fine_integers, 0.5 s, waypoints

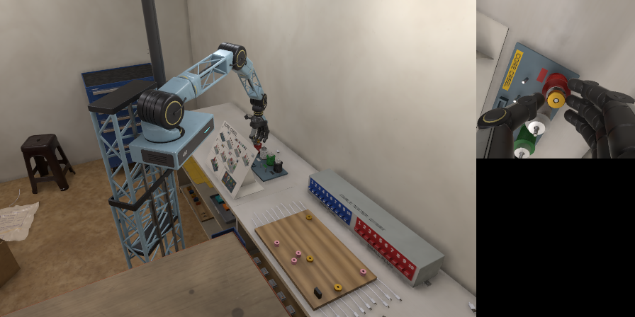R 209 796 107, -1 -1 -100, 32 95 -1, 35, tips 0 -30 176, 30 27 178, 0 28 178, -30 27 178. Base. Camera 759 -1016 1156, -30 79 -53, 94 34 -2
20929,79577,10742,-5162,-30935,126,3452,0,-3019,17586,3034,2740,17777,0,2763,17847,-3034,2715,17798,0,0,0

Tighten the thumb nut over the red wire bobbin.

20933,79711,10791,4429,-31044,104,2635,0,-2612,17593,3034,1978,17776,0,2406,17756,-3034,1765,17798,3,1,-3
